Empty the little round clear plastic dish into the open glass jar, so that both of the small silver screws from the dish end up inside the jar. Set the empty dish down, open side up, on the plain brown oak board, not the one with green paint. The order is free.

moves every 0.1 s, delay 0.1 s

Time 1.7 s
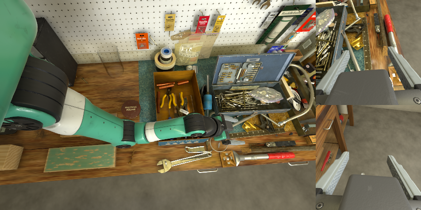C564 R583648191584554506507500400080e472626183 L577648290584554506507500400080e465626283

hold
B501498502
B502492507
B504484514
B507475521
B509467528
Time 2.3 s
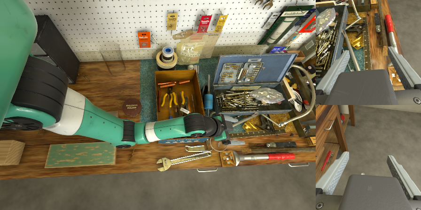C565 R590651192584554505506500400080e478629185 L583651292584554505506500400080e472629284

B511460535
B514453541
B516447546
B518441550
B519437555
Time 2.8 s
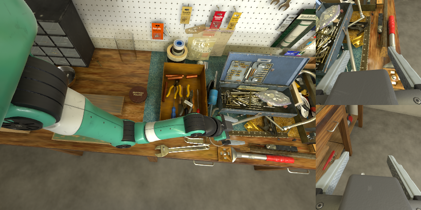C565 R592647191584554507508500400080e479625184 L584647290584554507508500400080e472625283

B520434558
B521432560
B522430561
B523429562
B523429562
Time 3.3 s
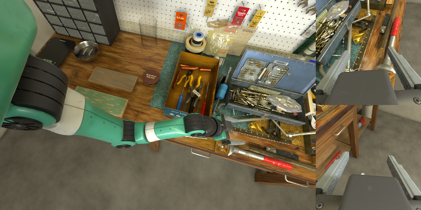C565 R594650190584554508510500400080e481628182 L584650289584554508510500400080e473628282

B522431561
B521434558
B519437555
B518441552
B516445548
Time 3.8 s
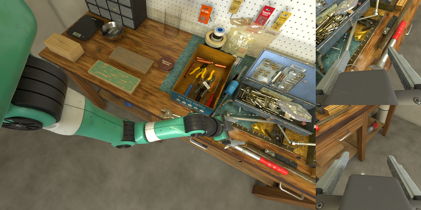C565 R590649188584554507509500400080e477627181 L581649288584554507509500400080e470627281

B514451542
B512458536
B510466530
B508473524
B505481517
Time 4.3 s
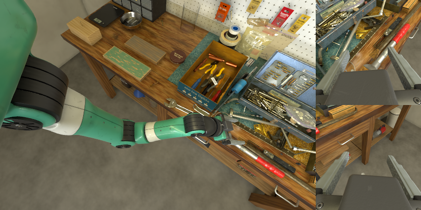C565 R591649192584554507508500400080e479627184 L583649291584554507508500400080e471627284

B503489509
hold
hold
hold
hold
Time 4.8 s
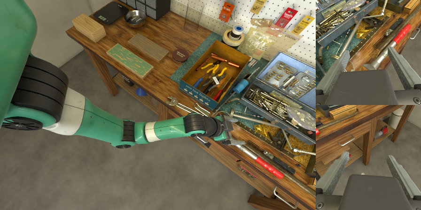C564 R591650191584554506507500400080e480628183 L584650290584554506507500400080e473628282

hold
L500505504500496500492
L501510509500491501477
L501517515500484502500
L501521518499480503462
L501524520499477503500
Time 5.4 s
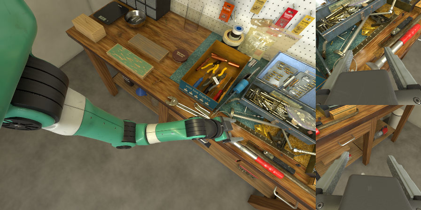C564 R591650191584554506507500400080e480628183 L585654294582555516520500402059e474628282

L500525521499477503476
L500525521499477502500
L500524520499478502492
L500520517499481502500
L499515513499485502500
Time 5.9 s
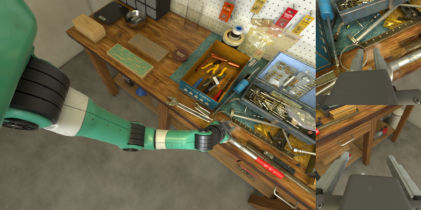C565 R594651195584554507508500400080e483629186 L587666307569559542553500415020e483626282

L499508507499491501500
hold
hold
hold
L504505502499500502497
L509510504498500503500
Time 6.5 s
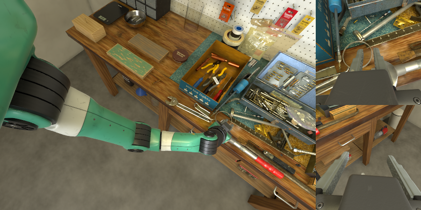C564 R591650191584554506507500400080e480628183 L585668306564560549561500421020e485622278

L513517505498500504500
L513520505498500503500
L509520503498500502500
L505517502
L502511501
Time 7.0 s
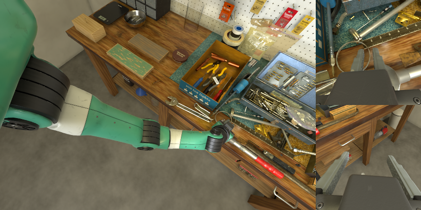C564 R591650191584554506507500400080e480628183 L589674307561564547561500421017e494617279

hold
hold
L500499500500500500497
hold
L500500500500500500497
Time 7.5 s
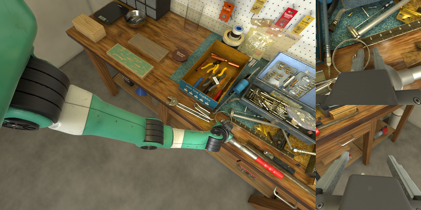C564 R591650191584554506507500400080e480628183 L590678308561564547561500421017e495616279

L500500500500500500497
L500500500
L500500500500500500497
hold
L500500500500500500497
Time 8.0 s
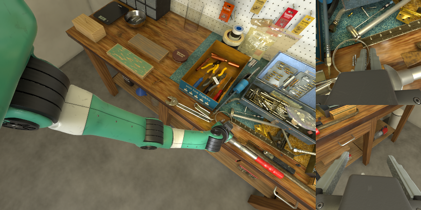C564 R591650191584554506507500400080e480628183 L590677308561564547561500421007e495616279

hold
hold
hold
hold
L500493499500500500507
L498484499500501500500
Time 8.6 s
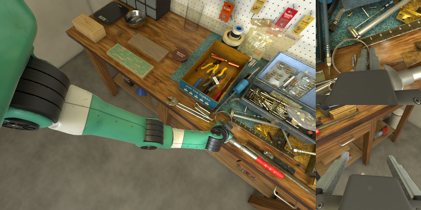C564 R591650191584554506507500400080e480628183 L590678308561564547561500421004e495616279

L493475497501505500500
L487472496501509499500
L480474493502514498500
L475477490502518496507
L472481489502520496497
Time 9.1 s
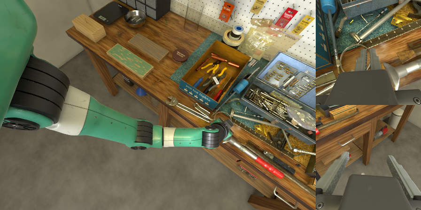C564 R591650191584554506507500400080e480628183 L587669307564564543555500417006e485622280

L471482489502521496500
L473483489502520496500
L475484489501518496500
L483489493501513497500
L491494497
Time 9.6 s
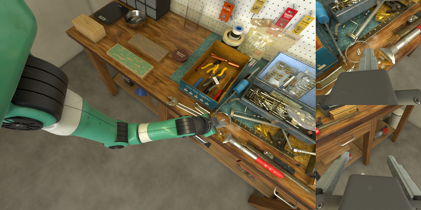C565 R594651195584554507508500400080e483629186 L577662305577559523529500404000e467631285

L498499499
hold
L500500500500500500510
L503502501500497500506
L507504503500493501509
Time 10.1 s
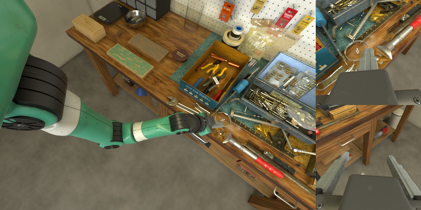C564 R591650191584554506507500400080e480628183 L571658300580557516519500402000e462631282

L514508504500488501500
L518511505500485501511
L521513506499482501500
L521514506499481501505
L521513505499481501500
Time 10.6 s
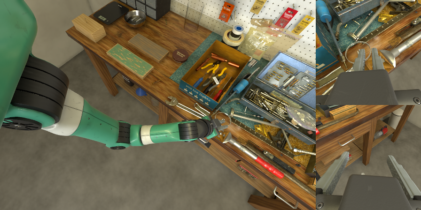C564 R591650191584554506507500400080e480628183 L577662302576558530536500407013e470629281

L519513505500482501500
L516510504500485501500
L512507503499489500500
L507504502499493500500
L503502501500497500503
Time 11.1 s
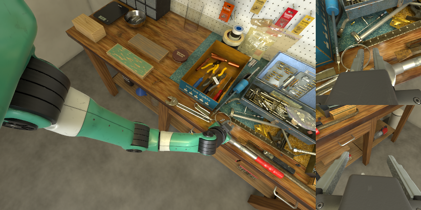C564 R591650191584554506507500400080e480628183 L585667304565559547559500419018e485622278

hold
hold
hold
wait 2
L501505502498500502497
L503510503497500503500
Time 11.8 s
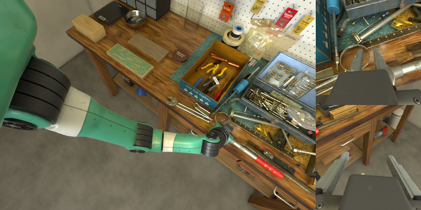C564 R591650191584554506507500400080e480628183 L586668304564559549561500421021e487621278

L505516504497500504497
L505520504497500503500
L503519503
L502516502499501501500
hold
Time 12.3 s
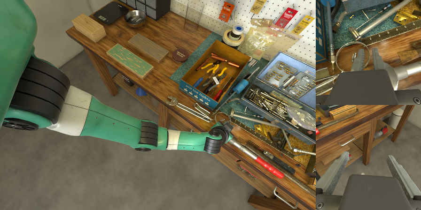C564 R591650191584554506507500400080e480628183 L588674306561564547561500421016e491619279

L500504500
hold
L499501500500500500497
L500500500
hold
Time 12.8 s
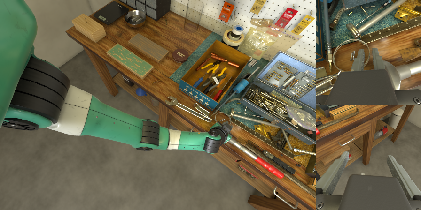C564 R591650191584554506507500400080e480628183 L588677306561564546560500420016e492618279

L500500500500500500497
hold
L500500500500500500497
hold
L500500500500500501497
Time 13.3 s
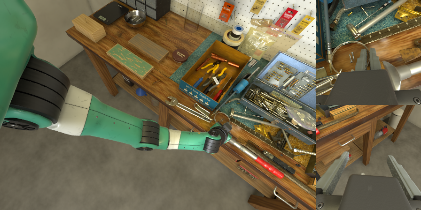C564 R591650191584554506507500400080e480628183 L588677306561564546560500420006e492618279

hold
hold
L500501500500500500507
hold
hold
hold
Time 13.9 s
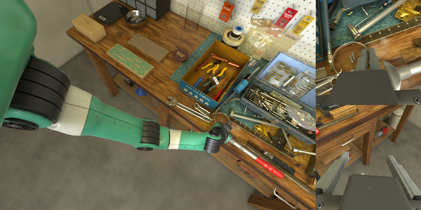C564 R591650191584554506507500400080e480628183 L588676306561565546560500420004e493618279

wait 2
L500493500
L499485499500501499500
L494476498501504498500
L488472496502509498500
L481473494502514497500
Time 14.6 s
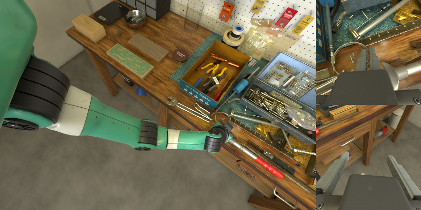C564 R591650191584554506507500400080e480628183 L587672306562564545559500419005e490620279

L476477492502517497500
L473481491502519496500
L472483490502520496500
L474484491501520496500
L476485491501518497500
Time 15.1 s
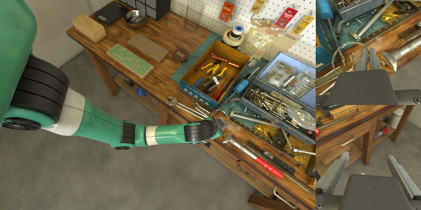C565 R594651195584554507508500400080e483629186 L579663306574560530537500407005e473630284

L481488493501515497500
L486491494501511498500
L492495497
hold
hold
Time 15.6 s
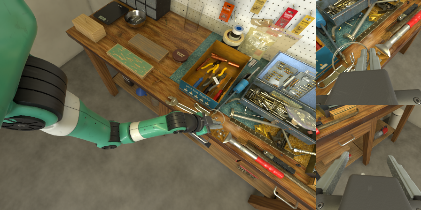C565 R594651195584554507508500400080e483629186 L571658303581557514517500401005e461632285

hold
L500500500
R500495500e500495500 L500495500e500495500
R500487500e500487500 L500487500e499487500
R500477500e501479500 L500477500e500479500
R500471500e501475500 L500472500e500475500
R500470500e501474500 L500470500e500474500
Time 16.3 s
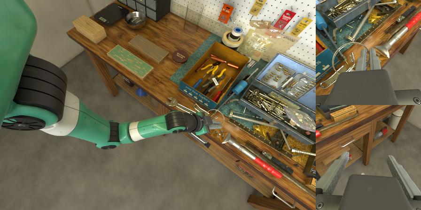C565 R592647191584554507508500400080e481624182 L568654299581557514516500401005e459627281

R500472500e501474500 L500472500e500474500
R500478500e500475500 L500478500e499475500
R500486500e499480500 L500487500e499480500
R500495500 L500495500
hold
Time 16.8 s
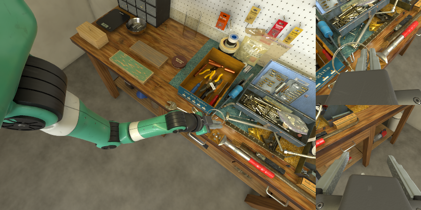C566 R592647188584554506507500400080e480626181 L569655297581557513516500401005e460629280

hold
hold
hold
B501501501
B503505504
B508513510
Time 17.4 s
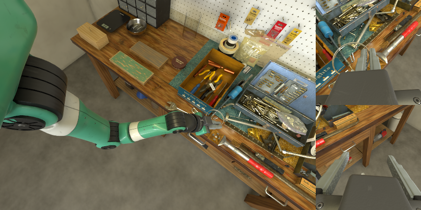C566 R592649188584554506507500400080e480627181 L569656297581557513516500401005e460630280

B513522517
B518531523
B522538529
B526545534
B529550538
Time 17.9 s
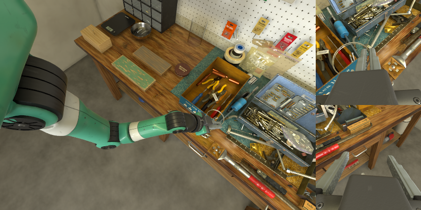C565 R590650195584554507509500400080e479628186 L566657303581557515517500402005e457631285

B532555542
B534559545
B535562547
B535563547
B535563547
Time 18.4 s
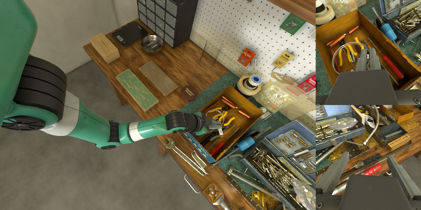C565 R592650197584554507509500400080e481628187 L568657305581557514517500402005e458631286

B535561547
B533559545
B531555542
B528550538
B526543533
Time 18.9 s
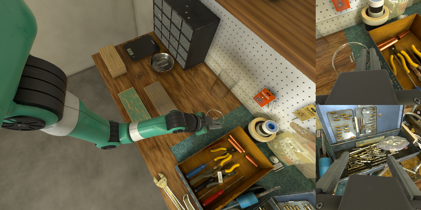C565 R588653194584554507508500400080e477631185 L564660303581557514517500401005e455634285

B522537528
B517529522
B512521517
B508512510
hold
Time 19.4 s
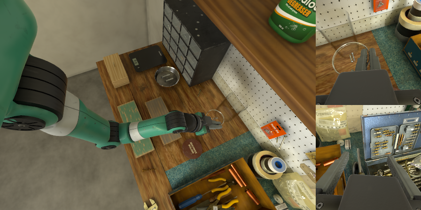C565 R589654192584554506508500400080e477632183 L565661300581557514516500401005e456635282

hold
hold
hold
hold
L503492501500500497500
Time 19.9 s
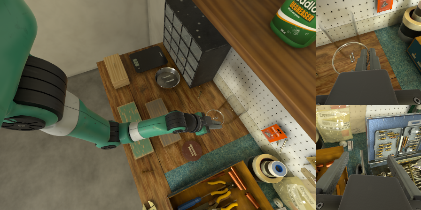C565 R588654190584554506507500400080e477632182 L565661299581557513516500401005e455635282

L507484504501499495500
L516475510501499494500
L526473516501498495500
L538479523501497498500
L547488529500496501500
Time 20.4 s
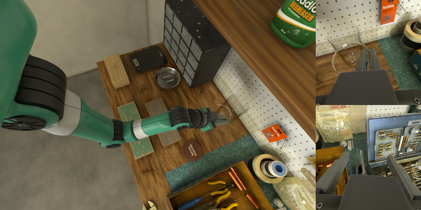C565 R588654190584554506507500400080e477632182 L572653302585551515517500402005e459634283

L552496532498495504500
L551499532495493505500
L540495524489489500500
L527490516482486494500
L514486508476484489500
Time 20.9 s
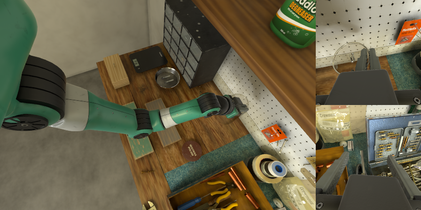C565 R588653190584554506507500400080e476632182 L592650315581555520528493404005e482625289

L508484503474484487500
L505484500473485486500
L505485499473487486500
L504486499473488486500
L503487500472489485500
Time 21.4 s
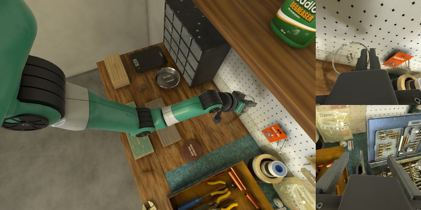C565 R588654190584554506507500400080e477632182 L596643316587546519543450425005e484624290

L501488502472490485500
L499490505471491485500
L498492509471492486500
L496495511471493486500
L494499514471494486500
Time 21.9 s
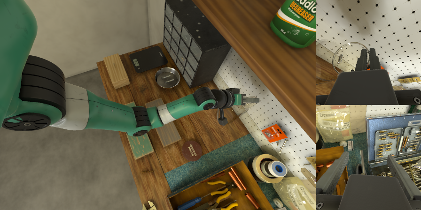C565 R588654190584554506507500400080e477632182 L596638318593533515536415462005e481626291

L493502516471495486500
L492505518470495486500
L491507519470496487500
L491508519470497487500
L491508518471498488500
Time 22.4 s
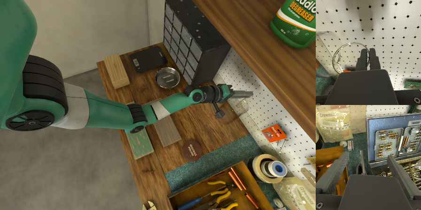C565 R588654190584554506507500400080e477632182 L593640325598520510519402503005e477627294

L490507517471498488500
L490507515471499488500
L490508514472499488500
L491507513473499489500
L493506511478500491500
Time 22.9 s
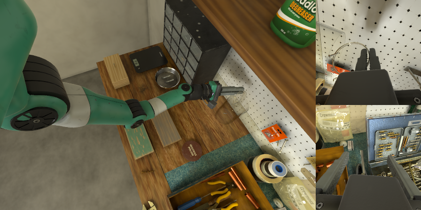C565 R588654190584554506507500400080e477632182 L588644333600504507500413549005e476627298

L495504508484500493500
L498502505491500496500
hold
hold
hold
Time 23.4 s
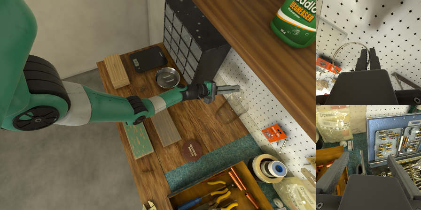C565 R588654190584554506507500400080e477632182 L587645335600497507493424565005e477625301

hold
hold
L500500499
hold
hold
hold
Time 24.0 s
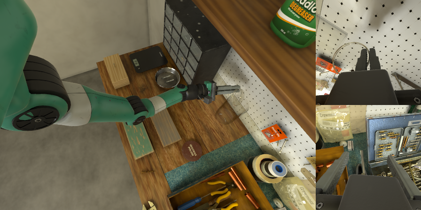C565 R588654190584554506507500400080e477632182 L587645335600497507493424565005e477625301

L498496498503500501500
L496490498507499502500
L491483495512499504500
L487478494516498505500
L481478492519497507500
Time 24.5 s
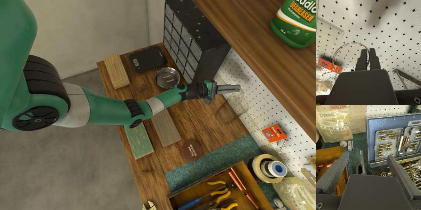C565 R588654190584554506507500400080e477632182 L585642334600500508496418557005e474627299

L476481490522497508500
L467487487526497510500
L460494484530498512500
L454503482534499514500
L453510481536500516500
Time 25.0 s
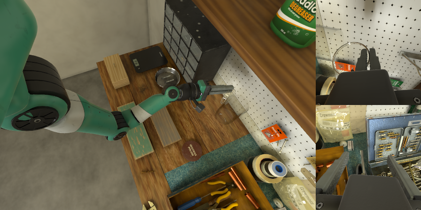C565 R588654190584554506507500400080e477632182 L571636328598511514508403522005e460633290

L454519480536501517500
L455525480536503518500
L456531481536504519500
L456534481536505520500
L456538482535507520500
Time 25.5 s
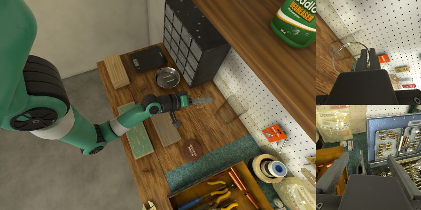C565 R588654190584554506507500400080e477632182 L553644321594526521531409473005e441635278

L455540483533508521500
L454541484532509521500
L453542484532510522500
L452542485531512522500
L451543486530513522500
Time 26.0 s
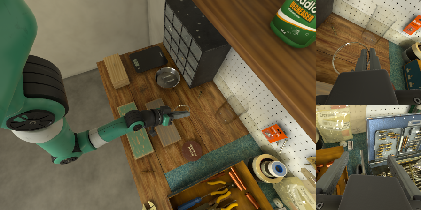C565 R588654190584554506507500400080e477632182 L530663312585544529549454426005e423632270

L454542488527513521500
L459540490524512519500
L469539493518510515500
L478537496512507511500
L487532498506504506500
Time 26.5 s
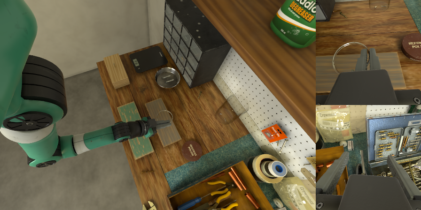C565 R588654190584554506507500400080e477632182 L513680308577555532541496409005e411626267

L492525499
L496517500500500501500
L498511500
hold
L500502500
